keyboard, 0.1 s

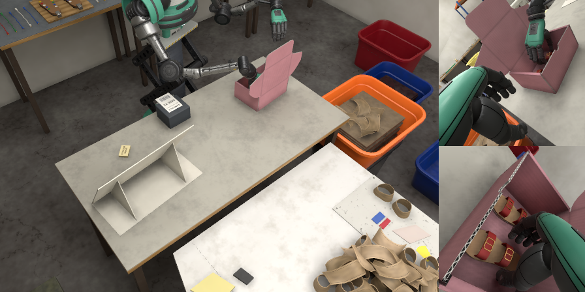R 193 1304 1463, 5 98 -19, 73 9 68, 55, tips 15 12 124, 21 81 126, 4 82 125, -12 83 122, -27 85 109. L 291 1179 1745, 2 94 -34, -5 34 94, 52, tips 15 -13 124, 21 -80 126, 4 -80 125, -12 -81 121, -27 -82 109. Base. Camera 1341, 1 76 65, 100 -1 0

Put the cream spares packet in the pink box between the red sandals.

R> r25 s1 z25 thumb 0 -2 0 index 0 1 0 middle 0 2 0 ring 0 2 0 little 0 2 -1
